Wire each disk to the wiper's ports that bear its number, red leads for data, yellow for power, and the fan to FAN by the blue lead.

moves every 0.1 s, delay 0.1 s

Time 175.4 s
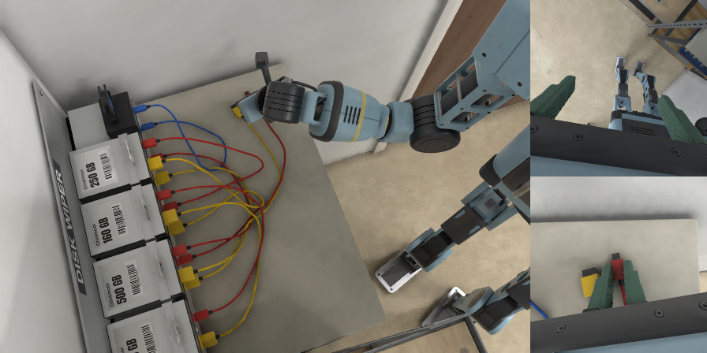C569 R492756394470582549585500553015e584730365 L620665231500600500433500574110e679631188

R499488498500499500500
R498478490500496500500e496499502
R498470479500492500500
R496468465500486500500
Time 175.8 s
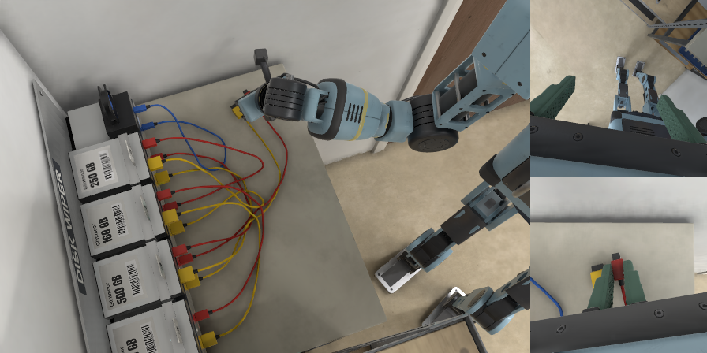C569 R491749390467582547582500557015e583729366 L619665231500600500433500574110e679631188

R494471453500480499500
R494475445500477499500
R493479440500476500500
R493482438500475500500e494498492
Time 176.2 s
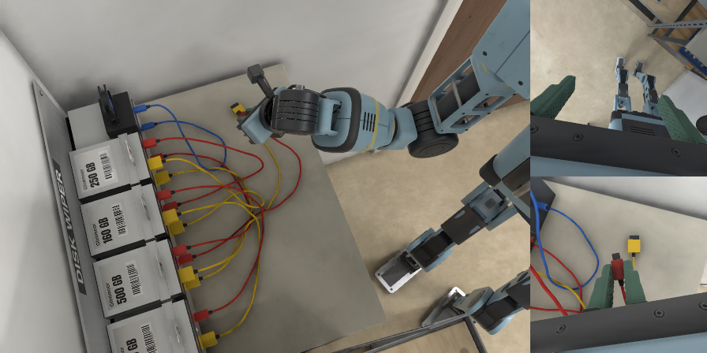C569 R489737369455582535561500579015e581729363 L619665231500600500433500574110e679631188

R493483437500474500500e491497492
R493484437499474500500e489497490
R494486437499475500500
R494488436500474500500
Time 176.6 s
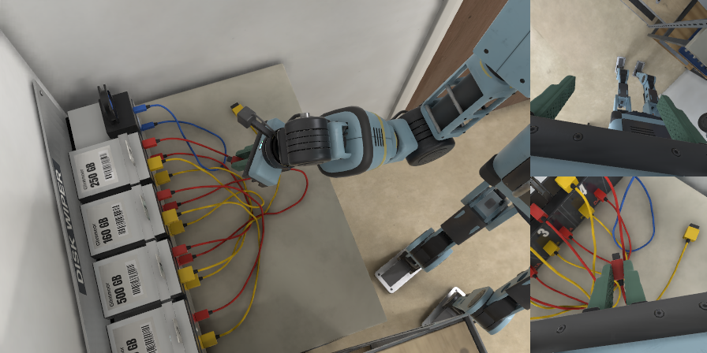C569 R486729341444582515526500597015e577728358 L619665231500600500433500574110e679631188

R495490435500474500500
R495493436499474500500
R495494436499476500500
R495496436500480500500
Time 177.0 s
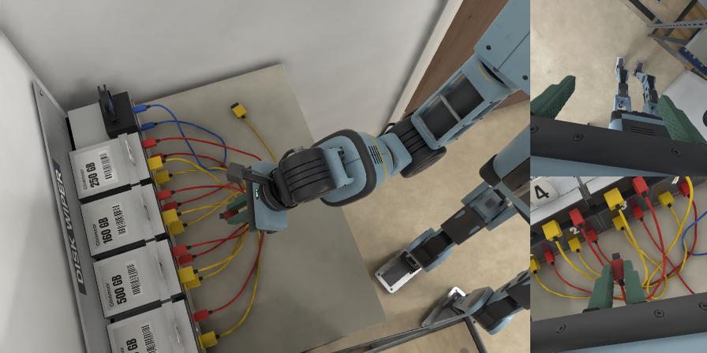C569 R484725313443582492487500599015e571725351 L620665231500600500433500574110e679631188

R496499436500485500500
R495504441499491500500
R493508447499496500500
R489510459
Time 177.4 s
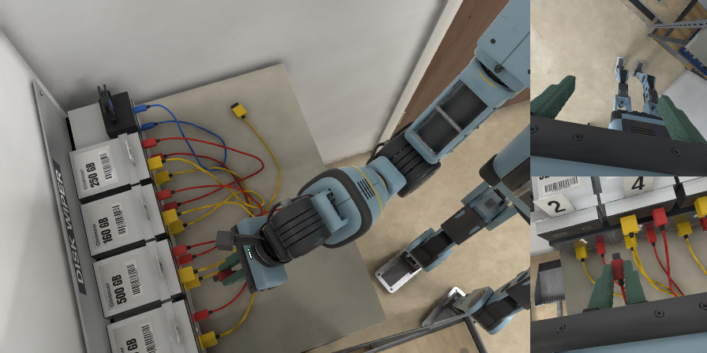C569 R483725285445582481468500595015e565720340 L620665231500600500433500574110e679631188

R486511472
R486509486
R490505495
R495502500
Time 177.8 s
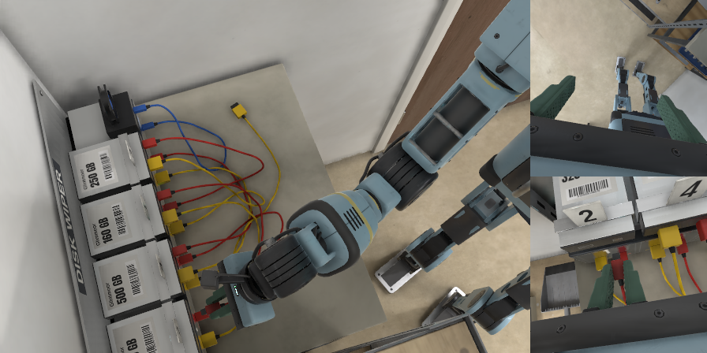C569 R477729274445582481467500594015e561715332 L619665231500600500433500574110e679631188

R498501501
hold
hold
R497499501500500501500
R494499501
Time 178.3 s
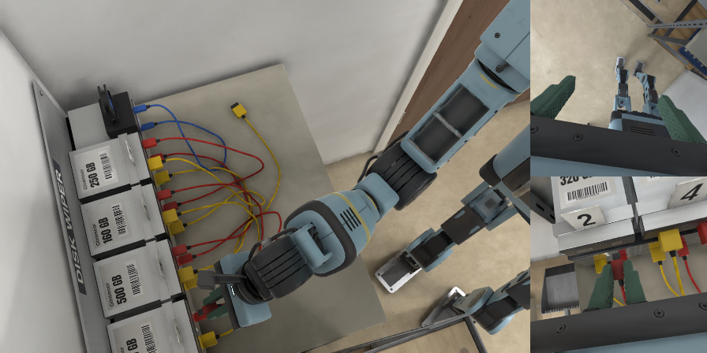C569 R476729274445581481467501595015e561714332 L620665231500600500433500574110e679631188

R494499501500500501500
R494500500
R494501499
R493501498
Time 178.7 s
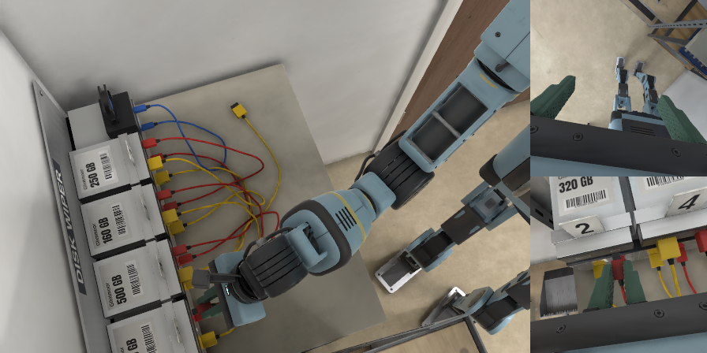C569 R473729274444581481467500595015e559714332 L620665231500600500433500574110e679631188

R492502498
R491502498
R490502497
R487502496
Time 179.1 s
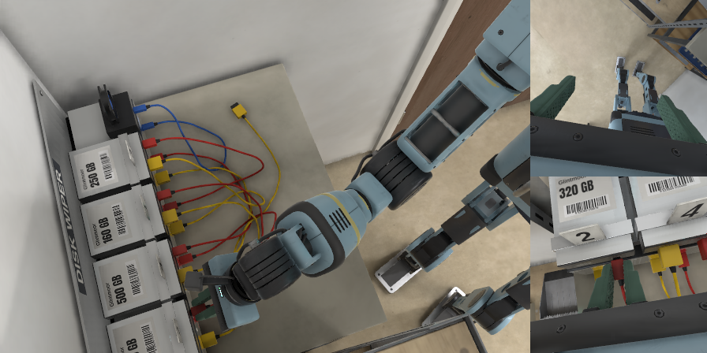C569 R471729274445581481467500594015e557712331 L620665231500600500433500574110e679631188

R486503496
R485503496
hold
hold
